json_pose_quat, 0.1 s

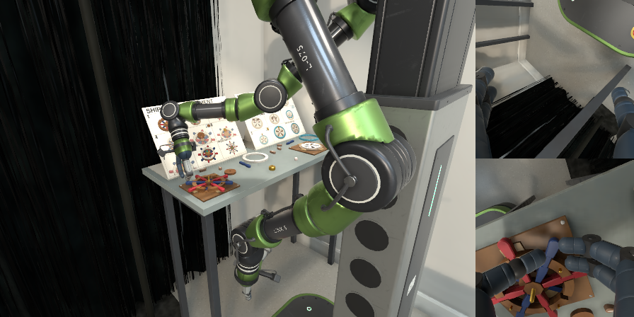R 505 161 834, 3 -3 -100, 96 -29 4, 15, tips 0 -18 129, 12 12 130, -12 17 131. L 177 138 618, 34 -60 -72, -17 71 -68, 126, tips 0 75 145, 12 -74 147, -12 -74 147. Base. Camera -269 586 1225, 71 -62 -35, -67 -74 -4
{"right": {"position": [0.505, 0.161, 0.834], "rotation": [0.022, 0.804, 0.595, 0.002], "gripper": 0.015, "thumb": [0.000, -0.018, 0.129], "index": [0.012, 0.012, 0.130], "middle": [-0.012, 0.017, 0.131]}, "left": {"position": [0.177, 0.138, 0.618], "rotation": [0.131, -0.145, 0.916, -0.350], "gripper": 0.126, "thumb": [0.000, 0.075, 0.145], "index": [0.012, -0.074, 0.147], "middle": [-0.012, -0.074, 0.147]}, "base": [0.000, 0.000, 0.000]}

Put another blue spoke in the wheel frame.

{"right": {"position": [0.507, 0.132, 0.860], "rotation": [0.015, 0.828, 0.558, 0.047], "gripper": 0.017, "index": [0.012, 0.016, 0.131]}}
